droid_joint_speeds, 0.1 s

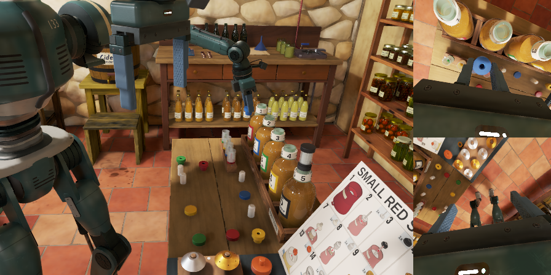R joints 118 13 -97 61 -66 102 -131, 526 -69 508, 0 0 -100, 0 -100 0, 110. L joints 48 89 -59 88 79 -67 44, 406 604 237, 19 18 -96, 67 -74 -1, 34. Torso joints 450. Base. Camera 813 -419 655, -44 77 -45, 86 51 3

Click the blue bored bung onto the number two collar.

[0.00, 0.01, 0.00, 0.01, 0.00, 0.00, 0.00, 0.00, 0.92, -0.75, -0.26, -1.07, -0.23, -0.50, -0.61, 0.77, 0.001, 0.000, 0.000, 0.00]
